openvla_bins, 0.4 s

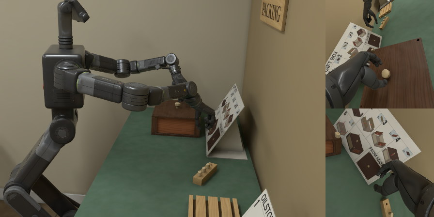R 191 86 1687, -2 94 35, 93 -11 36, 27, tips 15 26 124, 24 68 125, 7 68 125, -10 40 66, -22 40 59. L 85 -58 2039, -1 95 31, -43 -28 86, 51, tips 15 -14 125, 24 -79 126, 6 -80 126, -10 -41 66, -22 -39 59. Base. Camera 766, 3 -95 -32

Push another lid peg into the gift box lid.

128 171 67 126 128 129 72 128 128 128 128 128 128 128 128 128 128 128 128 128 128 128 128 128 128 128 128 128 135 128 128 128 128 128 128 128 128 128 128 128 128 128 128 128 128 128 128
